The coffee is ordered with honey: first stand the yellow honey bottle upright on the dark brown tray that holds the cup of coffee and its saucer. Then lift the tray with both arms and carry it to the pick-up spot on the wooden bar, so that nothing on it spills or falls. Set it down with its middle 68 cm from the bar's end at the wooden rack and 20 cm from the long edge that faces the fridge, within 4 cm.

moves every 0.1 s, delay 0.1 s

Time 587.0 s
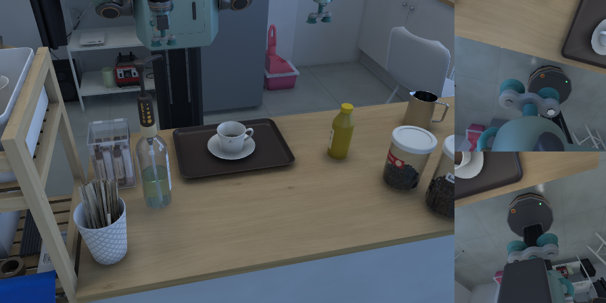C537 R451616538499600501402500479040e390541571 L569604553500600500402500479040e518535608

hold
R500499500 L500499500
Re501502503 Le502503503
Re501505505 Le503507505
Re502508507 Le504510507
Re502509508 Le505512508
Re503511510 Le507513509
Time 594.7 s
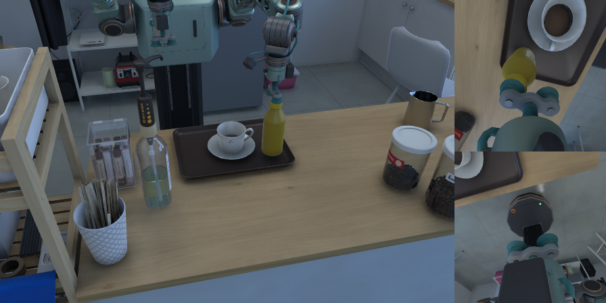C537 R451616538499600501402500479040e393552581 L532640499500600499479501598000e523583578

L499499502503500501500
hold
hold
L500504501
L499508501
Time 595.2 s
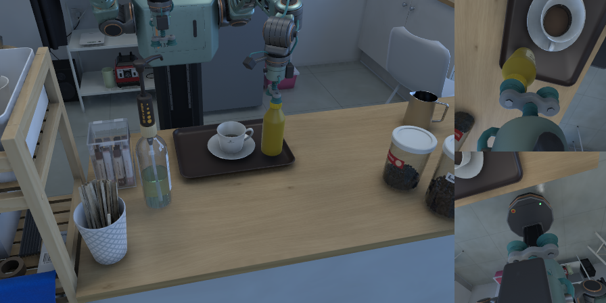C537 R451616538499600501402500479040e393552581 L532640499500600500479500598000e523583578

L498510500
L498510500
L499508501
L500506502
hold
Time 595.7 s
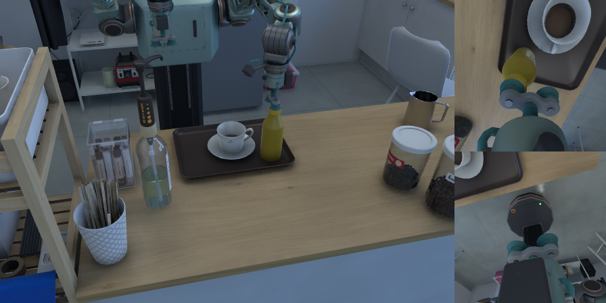C537 R451616538499600501402500479040e393552581 L532645498500600500479500598000e522585577

hold
hold
L500504501501500500530
hold
hold
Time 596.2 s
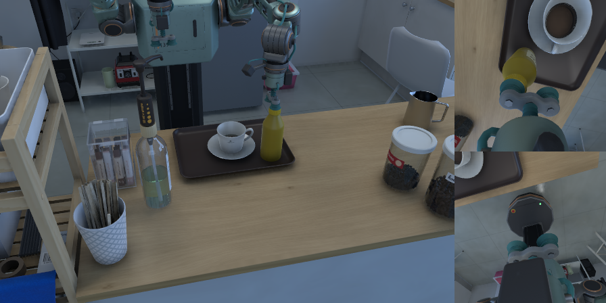C537 R451616538499600501402500479040e393552581 L532645499500600497479503598000e521584578

L500502500
L500499500
R501502499500497500500 L500492502
R502506497500494500500 L500485504500499500500
R504511493500490500500 L499486511500494500500
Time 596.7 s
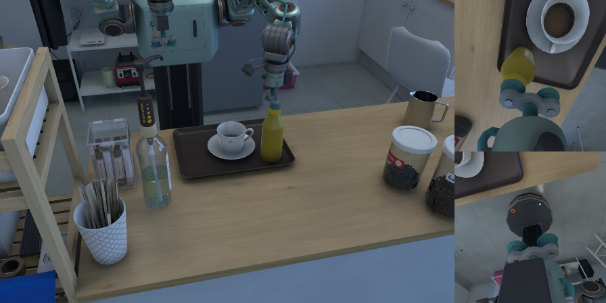C537 R451617537499600501403500476040e393552581 L532644499500600500479500598040e521584578

R505514491500487500500 L498492519500489500500
R505517489500484500500 L497496526500485500500
R506518488499483500500 L496498532501482500500
R506519488499482499500 L497500534501481500500
R507519488500482499500 L498502533500481500500
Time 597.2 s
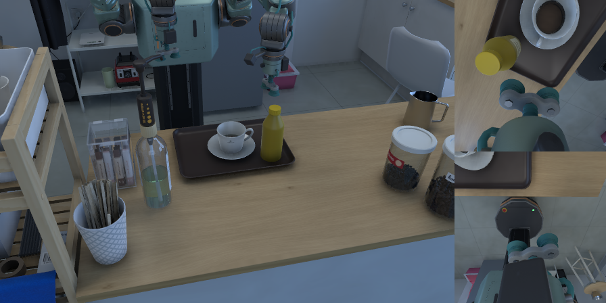C537 R454626531499600500413499450040e397555577 L530640512500600500455500589040e514571586

R507519488500482500500 L497506529500481500500
R507519488499482500500 L497512526501482500500
R506519488499482500500 L498525522501487500500
R506519488500482500500 L499538518501493500500
R506519488500482500500 L499548510
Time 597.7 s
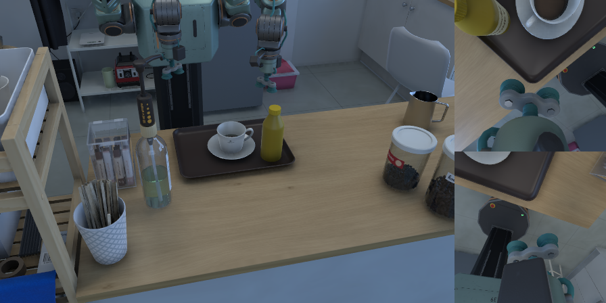C537 R458636525499600500435500424040e403559572 L529649526500600499431500572040e505562594

R506518489499482499500 L500553503500499500500e500519483
R505518490499482499500 L500552499e505520482
R504517492500483500500 L500548500e510519483
R504517493500482500500 L500538500e508516486
R504517493499482500500 L500527500e504513490
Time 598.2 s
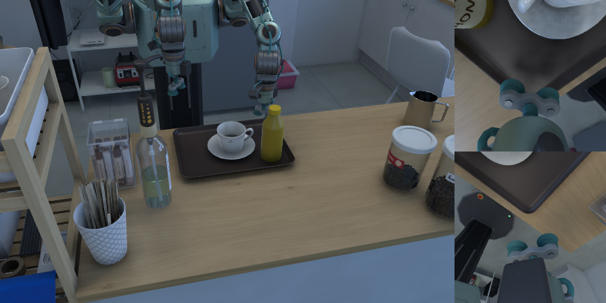C537 R461646520500600501465500406040e408564569 L529676528500600500429500571040e505572585

R504520492499483500500 L499514500
R504526492500484500500
R504536492500487500500 L500500501
R504545491500489499500
R504548493500490499500e507527481
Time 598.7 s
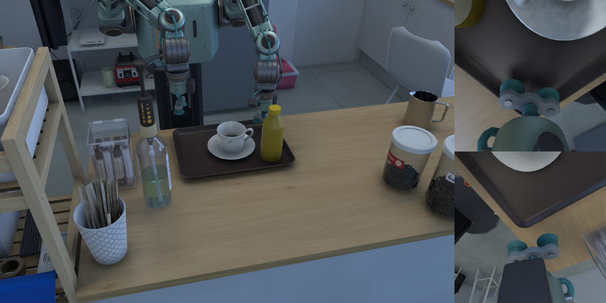C537 R463662515500600501493501400040e413570564 L529681528500600500429500571040e506575583

R502545495499490500500e506525483
R501536498499492500500
R500525500499495500500
R500513501499497500500
hold
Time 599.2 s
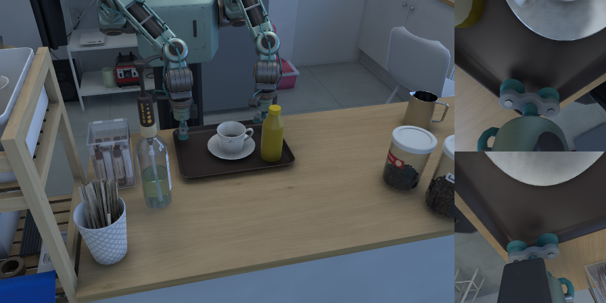C537 R464681513500600500508500400040e417582556 L529681528500600500429500571040e506575583

hold
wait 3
L500499499
L500499498
L500500499
hold
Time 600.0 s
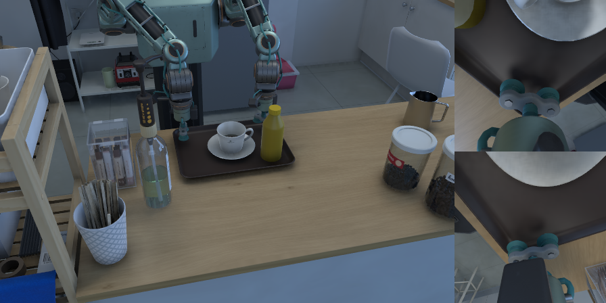C537 R464681513500600500509500400040e417583556 L529681528500600500429500571040e507575582

hold
R500505501500500500460 L501505501500500500460
R501510501 L501510501
R501513500 L501513501
R501514500 L500514501
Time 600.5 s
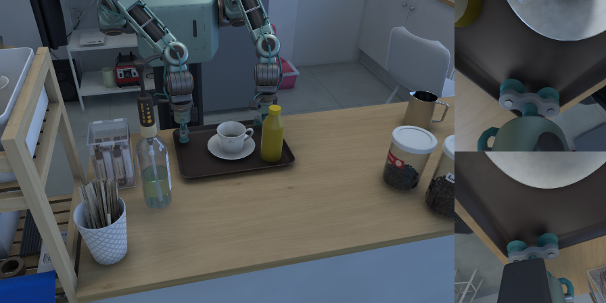C537 R464684514500600500509500400000e418584556 L530684528500600500429500571000e507576582

R500512501 L500513501
R500510501 L500509500
R500505500 L500504500
L500502500
hold
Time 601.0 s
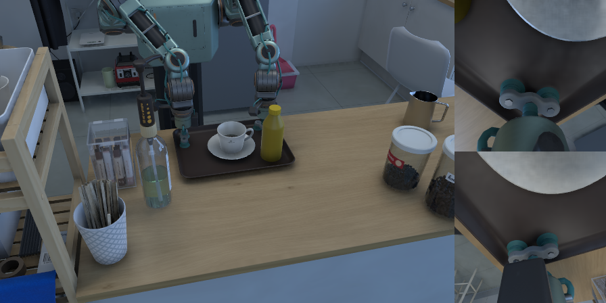C537 R464688514500600500509500400000e419587554 L530689528500600500429500571000e507580579

hold
hold
Re493506494
Re490510491
R500500500 L500498500
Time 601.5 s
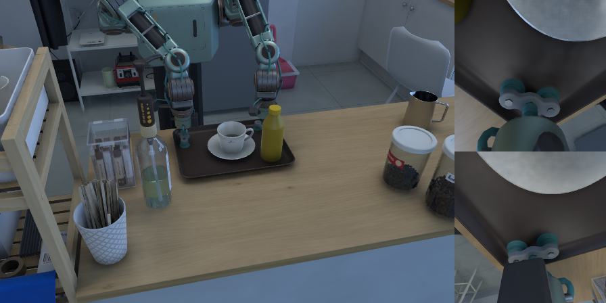C537 R464688514499600500509500400000e418588554 L530689528500600500429500571000e507580579

R500493500 L500493500
R501485500 L501484500
R503478500 L503476500
R508474502498501499500 L508471501
R517474503 L517472501498501500500
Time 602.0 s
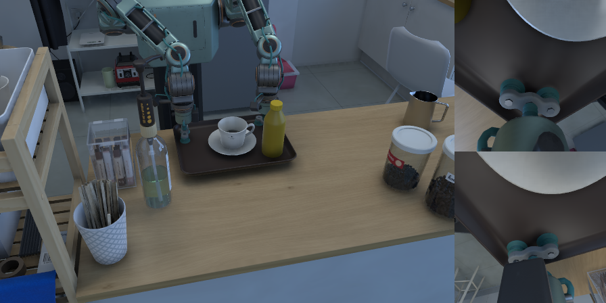C537 R465682514500600501509501400000e416586554 L531682528500600501429499571000e507577581

R527480505499503498500 L527478500499502500500
R535489508499505497500e513505503 L536488498499504500500
R538495509499505495500e511510499 L539495497498505500500
R538497508498505492500 L539497498498505501500
R538498508498504490500 L539498499498504501500
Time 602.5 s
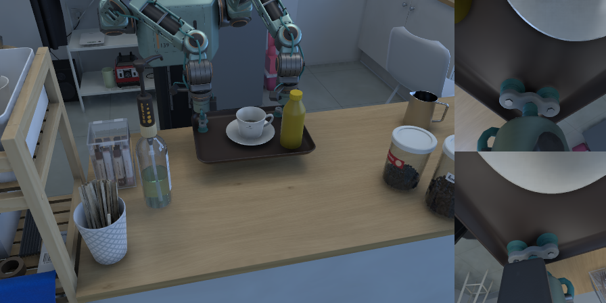C537 R482675517503600502502501400000e424587557 L548675527501600501435499576000e515574583

R538498508498504489500 L538498499499504501500
R539498508498504489500 L539499499499504500500
R539499506498504489500 L539499499498504501500
R539499507498504490500 L539499499498504501500
R538498507497504490500 L539498498498504500500
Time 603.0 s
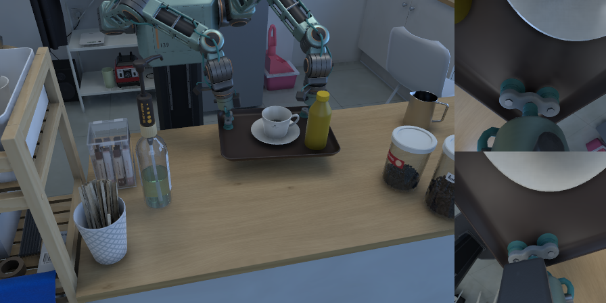C537 R503676522517598500494502400000e432592558 L569675526500600501441499581000e529580582

R538501508497505490500 L539501499498504500500
R537506507497505490500 L538506498499504500500
R531513505497503491500 L532513499499503501500
R523519502497501492500 L524519500
R515520500 L516520501
